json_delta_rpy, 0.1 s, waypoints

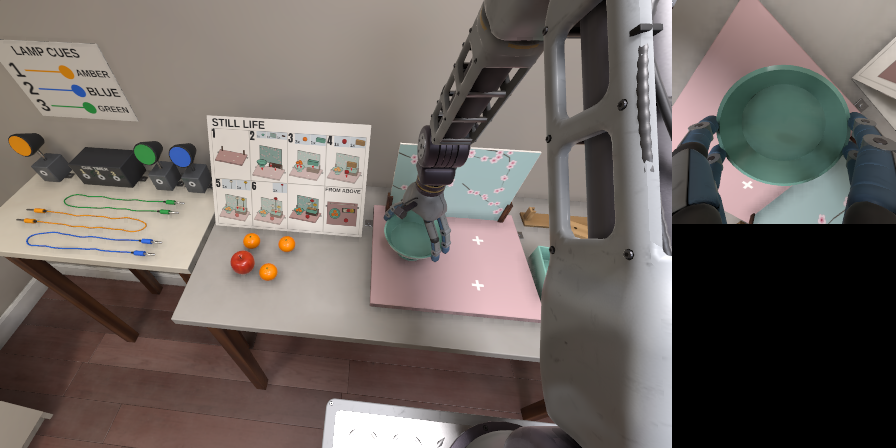R 687 54 103, 0 0 -100, 72 70 0, 126, tips 19 -78 144, 18 77 145, -18 76 145, -18 -77 145. Base. Camera 194 197 703, 64 7 -77, 10 -99 0

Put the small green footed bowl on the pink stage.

{"arm": {"position": {"x": 4.2, "y": -8.1, "z": 0.1}, "rotation": {"roll": -0.2, "pitch": 0.0, "yaw": 0.8}, "grip": 0.98, "thumb": {"thumb_x": -0.2, "thumb_y": 13.6, "thumb_z": 4.3}, "index": {"index_x": 0.0, "index_y": -22.0, "index_z": 6.4}, "middle": {"middle_x": 0.0, "middle_y": -23.1, "middle_z": 6.6}, "ring": {"ring_x": 0.0, "ring_y": 24.5, "ring_z": 6.6}}, "base": {"forward": 0.0, "left": 0.3, "turn_left": 0.0}}
